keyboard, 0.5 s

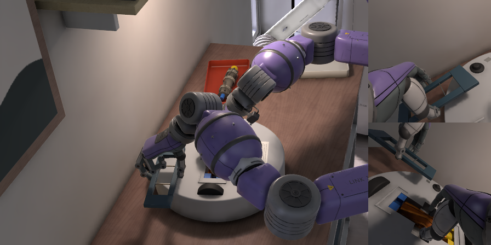R -22 981 1201, 0 100 1, -98 0 17, 30, tips 15 16 124, 15 77 125, 6 45 63, -10 43 56. L -145 926 1073, 0 100 0, 99 0 -16, 54, tips 15 -12 125, 24 -81 125, 6 -81 125, -11 -43 56. Base. Camera 1064, -6 59 80, 99 11 0

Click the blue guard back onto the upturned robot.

R> d14 r67 w80 z23 thumb -1 -14 0 index 0 15 0 middle 0 -2 11 ring 0 -1 9 L> d13 f1 w13 e1 x15
